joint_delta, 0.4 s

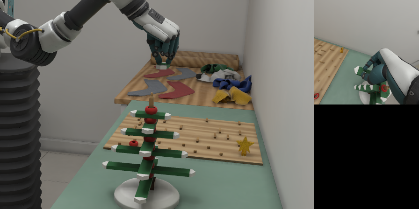R joints 62 45 71 47 -93 13, 584 -528 328, 11 32 -94, 95 -32 0, 3, tips 15 33 124, 16 57 126, 7 45 63, -10 43 56, -22 42 51. Torso joints 304. Base. Camera 468 -1613 513, 9 96 -27, 100 -8 5

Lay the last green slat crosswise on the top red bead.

R499500501500500501497t501508498i501493497m500500500r500500500l500500500 B466431525
